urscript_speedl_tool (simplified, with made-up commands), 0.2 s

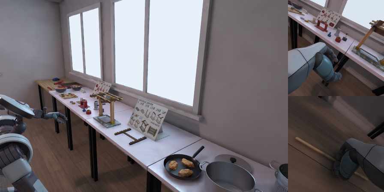R -328 1579 1302, 1 100 0, 73 -1 68, 0, tips 25 45 133, 27 70 134, 9 54 90. L -796 744 1731, 81 58 -8, -9 -1 -100, 47, tips 21 -24 153, 30 -91 155, 6 -91 154. Base. Camera 1577, 1 26 97, 100 -3 0

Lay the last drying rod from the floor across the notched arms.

right: speedl(in_tool([0.001, -0.001, -0.023, 0.00, 0.00, 0.00]), a=5)
right: rq_move(255)
right: set_thumb([-0.004, 0.007, 0.001])
right: set_index([-0.001, -0.006, 0.002])
right: set_middle([0.000, 0.002, -0.014])
left: speedl(in_tool([0.000, 0.000, 0.000, 0.00, 0.00, 0.00]), a=5)
left: rq_move(156)
left: set_thumb([0.000, 0.000, 0.000])
left: set_index([0.000, 0.000, 0.000])
left: set_middle([0.000, 0.000, 0.000])
set_base([0.000, 0.000, 0.00])
